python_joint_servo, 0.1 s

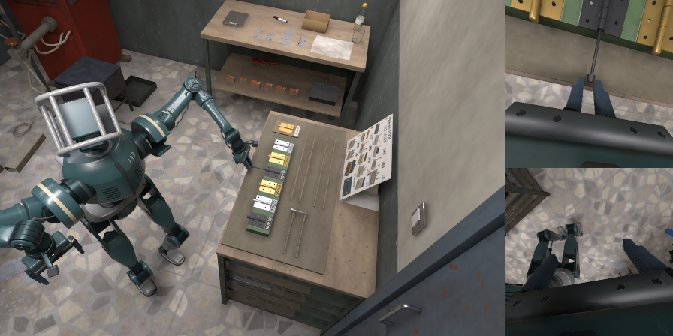R joints 19 118 15 126 -47 100 -141, 257 -328 350, 0 0 -100, 0 -100 0, 110. L joints 82 108 -105 118 -117 49 42, 331 529 49, 39 16 -90, 37 -93 -1, 18. Torso joints 419. Base. Camera 888 -287 1317, -33 51 -79, 80 60 5
right.servo_j([0.330, 2.061, 0.270, 2.195, -0.817, 1.746, -2.464])
right.gripper.move(0.110)
left.servo_j([1.426, 1.886, -1.833, 2.058, -2.045, 0.850, 0.739])
left.gripper.move(0.018)
torso.move(0.419)
base.move(0.000, 0.000, 0.000)

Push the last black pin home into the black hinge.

right.servo_j([0.331, 2.060, 0.270, 2.195, -0.817, 1.746, -2.464])
left.servo_j([1.414, 1.842, -1.780, 2.001, -1.884, 0.968, 0.631])
